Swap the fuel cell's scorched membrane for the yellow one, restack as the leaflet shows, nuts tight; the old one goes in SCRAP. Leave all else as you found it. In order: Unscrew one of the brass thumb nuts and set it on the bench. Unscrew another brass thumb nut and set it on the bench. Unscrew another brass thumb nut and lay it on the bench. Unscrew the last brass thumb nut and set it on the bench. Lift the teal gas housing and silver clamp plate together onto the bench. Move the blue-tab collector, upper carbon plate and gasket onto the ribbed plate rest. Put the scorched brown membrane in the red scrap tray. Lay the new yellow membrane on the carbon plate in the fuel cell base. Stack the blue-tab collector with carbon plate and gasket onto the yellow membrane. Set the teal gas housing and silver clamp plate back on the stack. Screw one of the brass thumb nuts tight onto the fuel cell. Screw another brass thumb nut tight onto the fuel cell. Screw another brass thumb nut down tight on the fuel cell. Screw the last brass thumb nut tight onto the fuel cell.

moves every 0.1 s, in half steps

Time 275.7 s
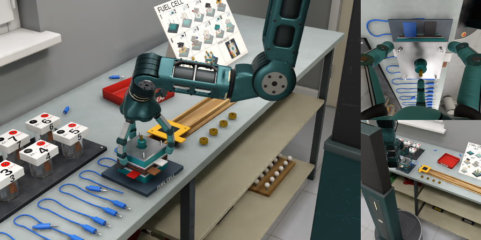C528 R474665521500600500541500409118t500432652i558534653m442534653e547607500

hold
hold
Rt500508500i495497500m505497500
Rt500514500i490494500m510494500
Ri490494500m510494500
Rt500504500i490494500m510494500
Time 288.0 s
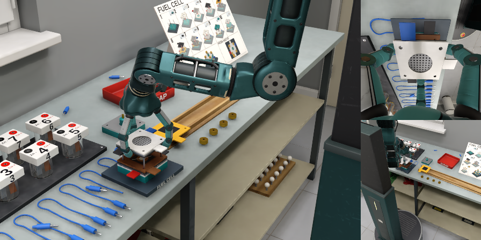C528 R474660521500600500542500409095t500440653i550529652m457525652e548607500

R500466500i486488499m507493499
R500478500i487488499m506493499
Ri487488499m506493499
Ri487487499m506493499
Ri487487499m506493499
R501498503i487487499m506493499
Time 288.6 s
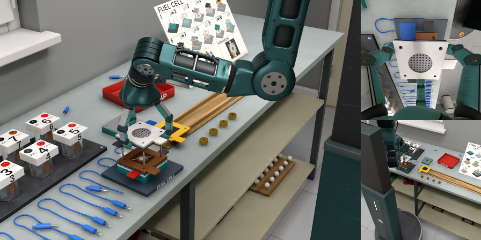C528 R474655521500600500542500409095t500440653i550529652m457525652e547607500

R508492514i487487499m506493499
R514488530500502500500i487487499m506493499
R527490555500504500500i487487499m506493499
R537496577500506500500i487487499m505493499
R543498590500506500500i487487499m505493499
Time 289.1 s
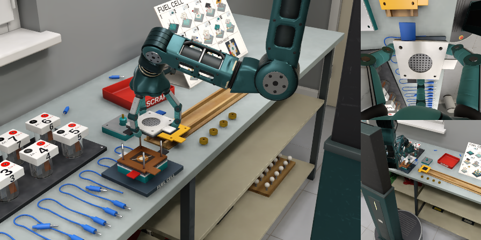C528 R481654535500600499539499408095t500440653i550529652m457525652e550607500

R545498594502506501500i488487499m505493499
R546498597503506499500i488487499m505492499
R546498597501506498500t500511500i488487499m505493499
R544498596501506498500i488487499m505493499
R545500594503506499500i488487499m505493499
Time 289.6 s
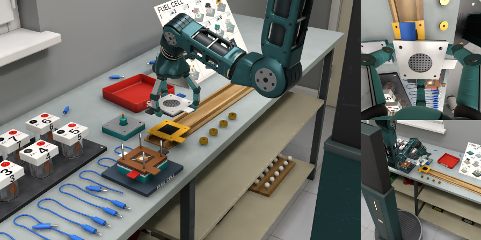C528 R494654561500600499534499406094t500440653i550529652m457525652e550607503

R544498596502506501500i488486499m504493499
R545498594502506501500i488486499m504493500
R545498594503506499500i488486499m504493500
R543500593501506498500i488487499m504492500
R540510584501506498500i488487499m504492499
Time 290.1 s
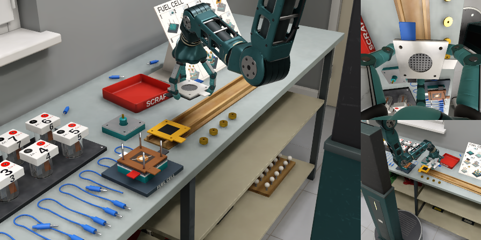C528 R506654587500600499528499404094t500440653i550529652m457525653e545605513

R533526568i488487499m504492499
R520548540502502501500i488487499m504492499
R508564517502502501500i488487499m503492499
R502560504i488487499m503492499
R499544497i488487499m503492499
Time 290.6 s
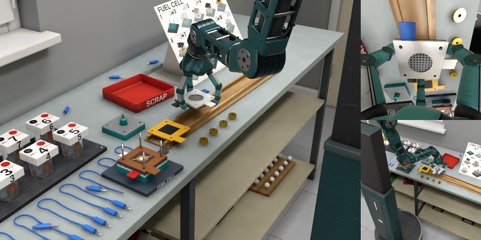C528 R510669596500600500527500404094t500440653i550529652m457525653e544604520

R499522497i488487499m503492499
Ri488487499m503492499
R500498500i488487499m503492499
Ri488487499m503492499
R498502499i488487499m503492499
R497518501i488487499m503492499
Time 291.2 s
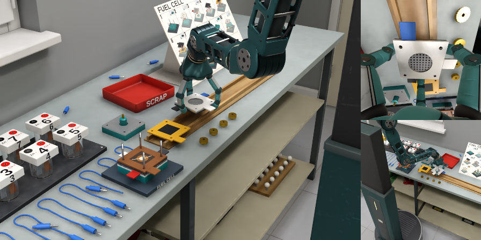C528 R510671595500600500527500404094t500440653i550529652m457525652e544604520

R496534502i488487499m503492499
R496532502i488487499m503492499
R497520501i488487499m503492499
R500508500i488487499m503492499
Ri488487499m503492499
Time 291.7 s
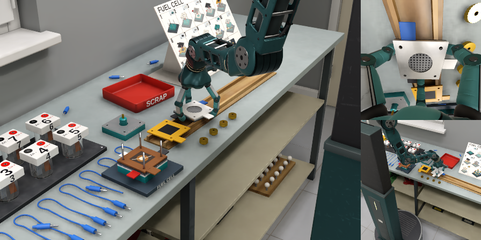C528 R509678596500600500527500404094t500440653i550529652m457525652e542603522

Ri488487499m503492500
Ri488487499m503492500
Rt500509500i491491500m502495500
Rt500503500i497497500m501498500
Rt500499500i501500500m500500499
Rt500499500m499501500
Rt500498500i501501500m498501500
Rt500498500i502501500m498501500
Rt500495500i505503500m494504500
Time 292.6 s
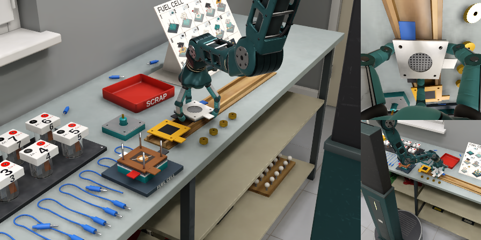C528 R509678596500600500527500404100t500437652i552530652m455526652e543603521

Rt500491500i508505500m486508500
R500496500t500494500i506503500
R500474500t500499500
R501448498
R499426494
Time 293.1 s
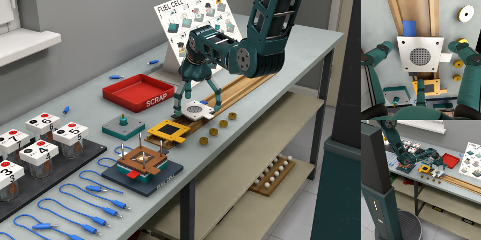C528 R509672596500600500527500404119t500432653i559534653m442533653e543604520

R495416490
R486430473498498499500
R477450453498496499500
R467472432500496500500
R460490416500496500500
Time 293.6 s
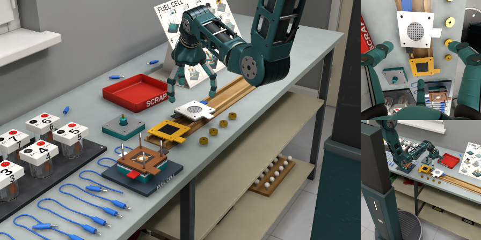C528 R504655586500600501529501404119t500432653i559534653m442534653e545605513

R458498408498494499500
R457500407498494499500
R457502407499496502500
R458502408499496502500
R458500408498494499500
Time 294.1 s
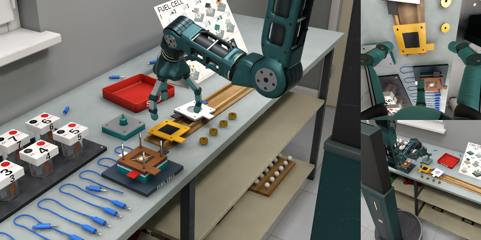C528 R491655557500600501534501406119t500432653i559534653m442534653e550607502

R457500407498494499500
R456500409499494502500
R457502407499494502500
R457500407497494501500
R457502410
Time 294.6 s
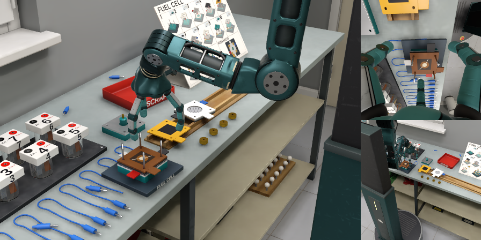C528 R479655532500600501539501408119t500432653i559534653m442534653e550607500

R463516423498496499500
R471530440
R483542466
R495546490499498502500
R500530500
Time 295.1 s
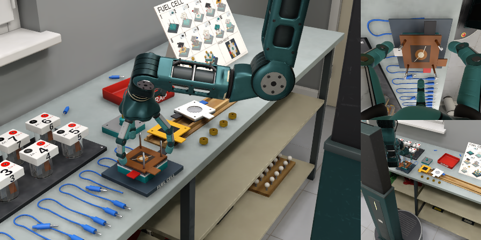C528 R474665521500600501541500409119t500432653i559534653m442534653e547607500

hold
hold
hold
R500516500
R500530500
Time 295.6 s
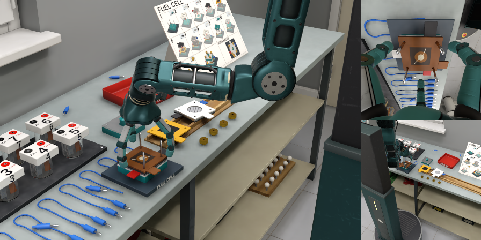C528 R474668521500600500541500409119t500432653i559534653m442534653e547607500

R499530502
R499522502
R500512500
hold
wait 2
Rt500506500i495497500m505497500
